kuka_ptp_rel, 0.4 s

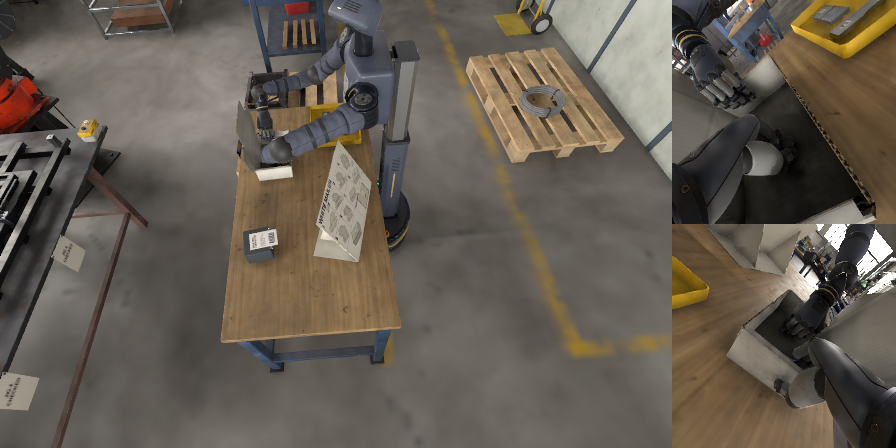R joints 35 26 -36 78 82 -82 -74, 508 -112 40, -2 14 -99, -13 98 14, 3, tips 17 40 122, 22 59 124, 5 58 123, -12 58 120, -27 64 109. L joints 86 25 -132 86 -37 18 107, 478 52 -1, -1 -2 -100, -4 100 -2, 0, tips 33 -60 107, 20 -42 63, 5 -40 64, -10 -37 59, -22 -38 54. Torso joints 742. Base. Camera 185 1219 1280, 2 -53 -85, -100 6 -6

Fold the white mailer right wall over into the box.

R: PTP_REL {A1 -0.02, A2 -0.05, A3 0.14, A4 -0.23, A5 0.16, A6 -0.05, A7 -0.30}
R: GRIP(0.0)
R: SET_thumb({thumb_x 0.0, thumb_y 1.7, thumb_z 0.3})
R: SET_index({index_x -0.6, index_y -2.7, index_z -0.2})
R: SET_middle({middle_x -0.2, middle_y -1.9, middle_z -0.7})
L: PTP_REL {A1 16.05, A2 -0.30, A3 -5.83, A4 14.35, A5 2.32, A6 -3.14, A7 8.19}
L: SET_thumb({thumb_x 2.3, thumb_y -13.8, thumb_z -11.2})
